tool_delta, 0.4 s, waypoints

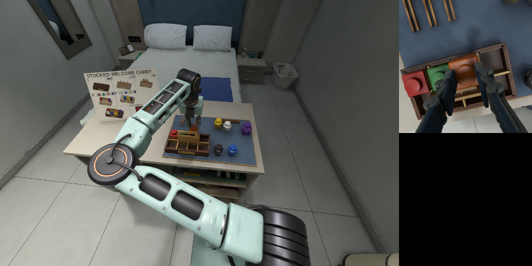R -31 550 518, 2 99 17, 99 -1 -11, 30. Base. Camera 1480, 0 76 64, 100 0 0

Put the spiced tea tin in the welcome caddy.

R494500504501500500471 B500500500
